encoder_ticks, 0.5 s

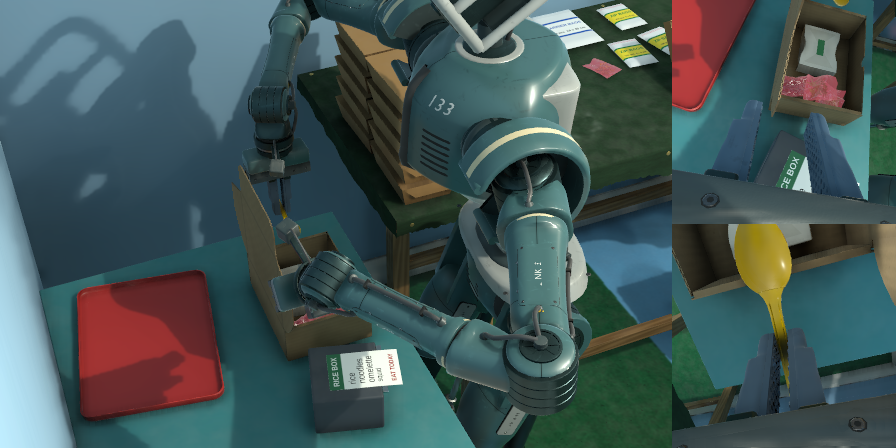R joints 78 62 -96 130 -104 76 -27, 331 -208 125, 0 9 -100, 99 10 1, 8. L joints 75 75 -80 127 113 -51 139, 366 150 251, 9 -71 -69, -99 -13 1, 33. Torso joints 449. Base. Camera 545 1316 1349, -15 -75 -64, -97 23 -4
2931,2757,950,3522,868,2911,1737,8,2905,2898,1141,3494,3333,1465,3633,33,449,0,0,2048

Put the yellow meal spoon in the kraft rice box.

2917,2510,945,3485,828,2946,1929,7,2905,2898,1140,3495,3332,1466,3634,33,449,0,0,2048
